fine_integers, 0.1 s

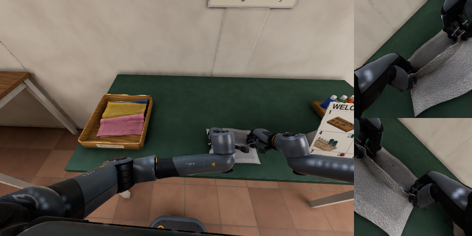R 493 -336 19, 1 0 -100, 99 14 1, 2, tips 18 43 121, 25 62 125, 6 61 125, -13 56 121. L 484 -158 20, 0 -1 -100, -100 7 0, 0, tips 18 -45 120, 25 -61 124, 6 -60 124, -13 -56 121. Base. Head 4 50. Camera 127 6 629, 64 5 -77, 7 -100 0
49261,-33620,1943,20574,23654,161,162,1781,4326,12085,2485,6183,12451,560,6094,12453,-1335,5583,12136,48353,-15845,1996,21345,-22996,73,0,1804,-4536,11970,2483,-6144,12405,560,-6045,12397,-1341,-5642,12094,0,0,0,716,8733

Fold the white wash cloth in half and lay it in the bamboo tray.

49278,-33696,2942,20570,23649,143,0,2092,6609,10957,2287,4295,11730,560,5050,12026,-1351,5560,12132,48367,-15797,3003,21350,-22985,46,0,2107,-6529,10960,2383,-4343,11697,560,-5136,12005,-1341,-5542,12094,1,0,1,730,8726
